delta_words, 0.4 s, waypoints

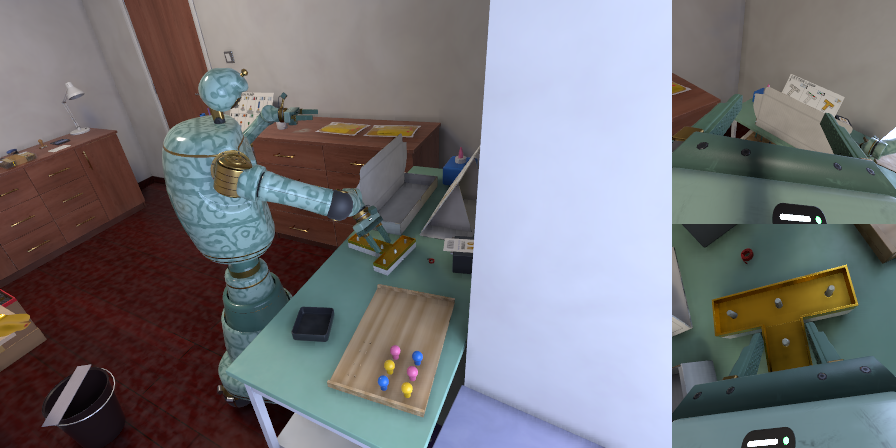R 68 840 1204, 48 79 -39, -63 0 -78, 60. L -168 486 1782, 99 7 -15, -14 -7 -99, 110. Base. Camera 882, -7 52 85, 99 13 0

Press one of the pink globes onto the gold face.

R left 1 up 6 away 1 open 10 L right 0 B500500500
